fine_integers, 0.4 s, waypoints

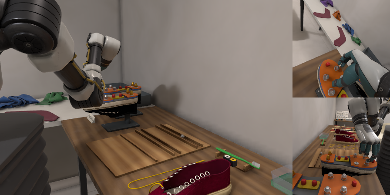R 614 -218 191, 0 0 -100, 64 76 1, 52, tips 16 -2 125, 24 65 125, 7 66 125, -10 40 66, -21 39 59. Base. Camera -495 -361 418, 97 -9 -24, -9 -100 -1
61374,-21820,19082,10764,29491,83,5217,1607,-181,12468,2382,6508,12530,671,6565,12500,-962,4009,6605,-2142,3939,5941,0,0,0

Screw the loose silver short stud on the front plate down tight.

61516,-21477,18359,10763,29497,47,2268,1519,2745,12391,2443,6531,12529,673,6560,12503,-966,4008,6587,-2101,3941,5916,45,45,24
